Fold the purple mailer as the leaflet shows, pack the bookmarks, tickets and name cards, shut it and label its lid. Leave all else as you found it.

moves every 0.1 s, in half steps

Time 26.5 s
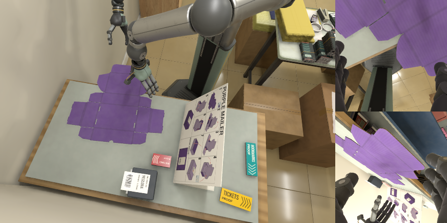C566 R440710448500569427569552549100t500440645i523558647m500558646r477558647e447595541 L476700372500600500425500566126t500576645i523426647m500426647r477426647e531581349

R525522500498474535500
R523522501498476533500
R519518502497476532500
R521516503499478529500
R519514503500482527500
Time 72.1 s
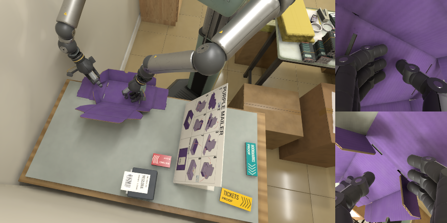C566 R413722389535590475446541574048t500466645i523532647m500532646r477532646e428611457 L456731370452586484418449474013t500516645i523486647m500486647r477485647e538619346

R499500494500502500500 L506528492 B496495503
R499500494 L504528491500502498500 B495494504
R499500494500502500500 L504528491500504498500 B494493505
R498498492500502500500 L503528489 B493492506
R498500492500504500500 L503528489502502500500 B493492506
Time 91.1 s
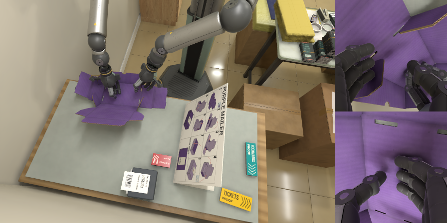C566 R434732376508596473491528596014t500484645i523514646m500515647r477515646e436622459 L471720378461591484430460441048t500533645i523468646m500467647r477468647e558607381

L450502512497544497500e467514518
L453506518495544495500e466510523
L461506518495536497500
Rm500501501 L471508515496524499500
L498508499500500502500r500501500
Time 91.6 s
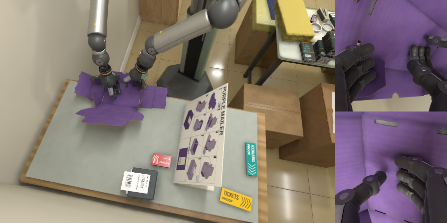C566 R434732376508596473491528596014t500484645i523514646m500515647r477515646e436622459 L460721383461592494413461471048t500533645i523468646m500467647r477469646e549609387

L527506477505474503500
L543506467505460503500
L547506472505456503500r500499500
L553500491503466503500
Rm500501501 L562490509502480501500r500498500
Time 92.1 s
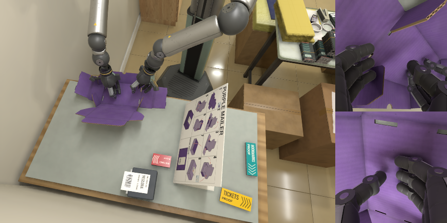C566 R434732376508596473491528596014t500484645i523514646m500515647r477515646e436622459 L471722377461591486427460445048t500533645i523468646m500467647r477470646e560611381

L544488512502490501500
hold
L500502502
Rm500501501
hold
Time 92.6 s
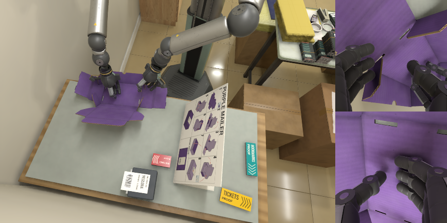C566 R434732376508596473491528596013t500484645i523514646m500515647r477515646e436622459 L477720379461591485430460441048t500533645i523468646m500467647r477468646e565610378

hold
L510464491t500503500i500498500m500498500r500497500
L524432488t500507500i500494500m500494500r500494500
L544446510511494503500t500510500i500491500m500491500r500491500e554462478
L561482537524486506500t500512500i500489500m500489500r500489500e571492480
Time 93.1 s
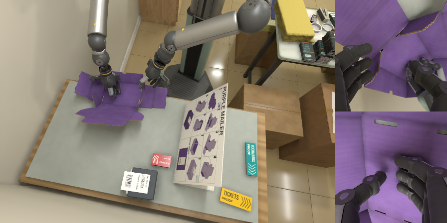C566 R434732376508596473491528596013t500484645i523514646m500514647r477515646e436622459 L483711379460591487431461439057t500538645i523463646m500463647r477463646e572603375

L560502545533482508500t500512500i500488500m500488500r500488500e581516484
L549508541536482512500t500513500i500488500m500488500r500488500e576522490
Rm500501500 L527514524536482512500t500513500i500488500m500488500r500488500e559528496
L507518502533482510500t500513500i500488500m500488500r500488500
L498526490533482508500t500514500i500488500m500488499r500488500
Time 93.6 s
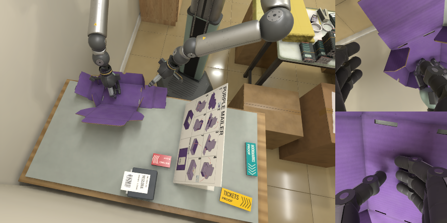C566 R434732376508596473491528596013t500484645i523514646m500514647r477515646e436623459 L493713387452588507447478418092t500555645i523446647m500445647r477446647e590609372

L497530486533482508500t500511500i500488500m500488499r500488500
L499534478533482510500t500513500i500488500m500489500r500489500
L498540467531482511500t500512500m500492501r500492501
L497546455531482511500t500507500i500492499m500493500r500493500
L494546450531484509500t500506499i500495500m500495500r500494500
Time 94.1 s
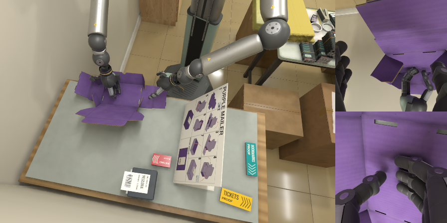C566 R435732376508596473491528596013t500484645i523514646m500514647r477515646e436623459 L493723380442578524463502407125t500572646i523429647m500429647r477430647e595621375

L496530466520490505500
hold
L496500501
hold
hold
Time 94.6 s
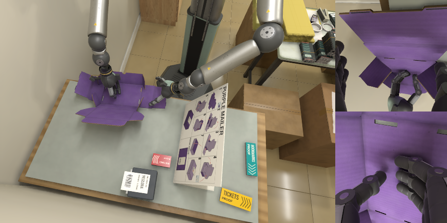C566 R435732376508596473491528596013t500484645i523514646m500515647r477515646e436623459 L492727376439574528467509406126t500576644i523426647m500426647r477426647e593625376

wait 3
L496500501
hold
hold
L498502500
Lt500501499i500499499m500498499r500499499
Lt500509495i500491495m500491495r500491495
Lt500518488i500481489m500481489r500481489
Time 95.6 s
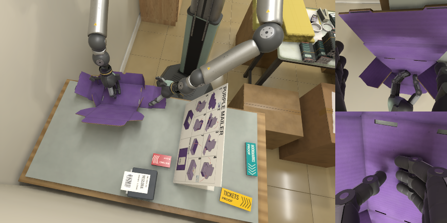C566 R435732376508596473491528596013t500484645i523514646m500515647r477515646e436623459 L492727376439574528467509406126t500577644i523424646m500424646r477424646e593625376

Lt500524483i500475485m500476485r500476485
Lt500520484i500479486m500479486r500480486
hold
hold
hold
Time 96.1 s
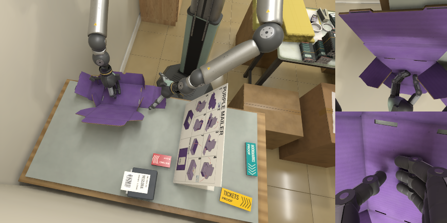C566 R435732376508596473491528596013t500484645i523514646m500515647r477515646e436623459 L492727376439574528467509406126t500600627i523399630m500398630r477399630e593625376

Lr500499499
L482510492500498500500t500501499
L449528476
L429536470500498500500
L429530478500496498500
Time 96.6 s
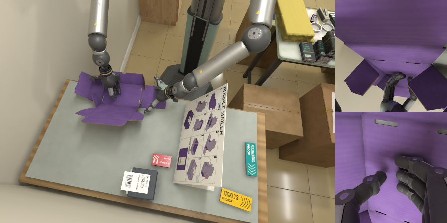C566 R435732376508596473491528596013t500484645i523514646m500515647r477515646e436623459 L483732372439574528468509406126t500602625i523398629m500398629r477399629e582630379

L436518489498494499500
L445512501498494500500
L460506504
L480502503500498500500
L493504512494496501500
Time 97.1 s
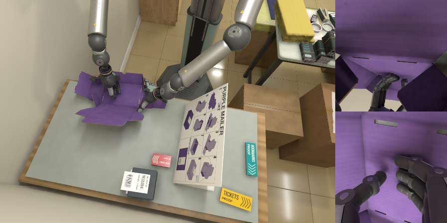C566 R434732376508596473491528596013t500484645i523514646m500514647r477515646e436622459 L471734372438574525472508405126t500602625i523398629m500398629r477399629e570634385

L494508532484492504500
L493512537482488502500r500498499
L489512521486484501500
L487510507494486501500
Ri500526507 Lr500502501
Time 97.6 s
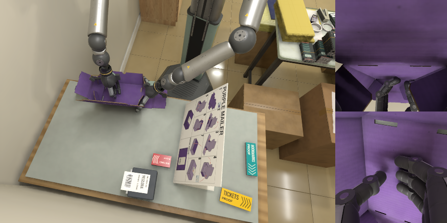C566 R434732376508596473491528596013t500484645i523514646m500514647r477515646e436623459 L470737377434575510481497402126t500602625i523398629m500398629r477394626e576637384

Lr500504503
Lr500505503
Rm500502501 Lr500503502
hold
hold
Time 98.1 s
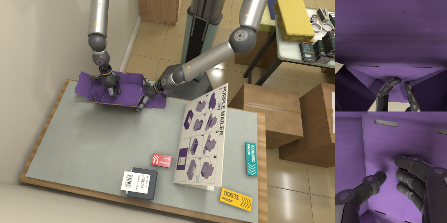C566 R434732376508596473491528596013t500484645i523514646m500515647r477515646e436623459 L470737377434574511481498402126t500602625i523398629m500398629r477399629e576637384

hold
L490502494
L492502492500498500500r500499500
L493500489
L493500489t500501500
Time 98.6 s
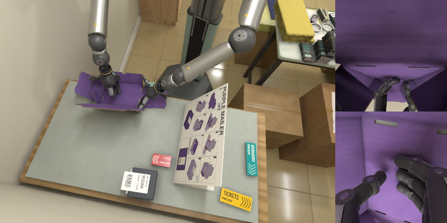C566 R434732376508596473491528596013t500484645i523514646m500514647r477515646e436623459 L470737376434574511481498402126t500602625i523398629m500398629r477394626e576637385

hold
L495500495r500505504
Ri500527506 Lt500499501r500506505
Lr500506505
Lr500505504
